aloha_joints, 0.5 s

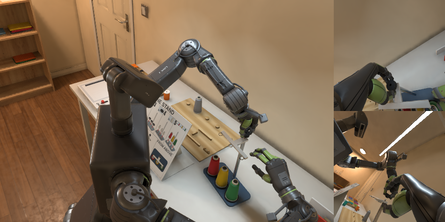R joints 77 32 -87 66 11 79 77, 478 -23 275, -32 89 -34, -11 32 94, 38, tips 15 20 124, 23 73 126, 6 73 125, -10 40 66, -21 39 60. L joints 126 24 -107 104 87 -94 111, 482 104 295, -1 0 -100, -81 -59 1, 22, tips 15 -29 124, 24 -66 126, 7 -65 125, -10 -43 56, -22 -41 51. Torso joints 448. Base. Camera 81 -655 1008, 9 78 -61, 99 -10 2
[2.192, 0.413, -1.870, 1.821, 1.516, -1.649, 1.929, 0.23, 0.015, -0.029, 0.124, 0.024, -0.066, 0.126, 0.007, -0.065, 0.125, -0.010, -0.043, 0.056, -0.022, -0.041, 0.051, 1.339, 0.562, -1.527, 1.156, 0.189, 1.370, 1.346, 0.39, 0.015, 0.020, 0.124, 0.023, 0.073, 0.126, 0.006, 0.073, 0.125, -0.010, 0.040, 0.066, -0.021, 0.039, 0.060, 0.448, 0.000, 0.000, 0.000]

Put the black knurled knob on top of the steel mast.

[2.176, 0.413, -1.878, 1.832, 1.500, -1.640, 1.946, 0.07, 0.018, -0.047, 0.119, 0.022, -0.054, 0.122, 0.006, -0.058, 0.122, -0.010, -0.043, 0.056, -0.021, -0.041, 0.052, 1.339, 0.562, -1.526, 1.157, 0.190, 1.370, 1.346, 0.39, 0.015, 0.020, 0.124, 0.023, 0.073, 0.126, 0.006, 0.073, 0.126, -0.010, 0.040, 0.066, -0.021, 0.039, 0.060, 0.448, 0.000, 0.000, 0.000]
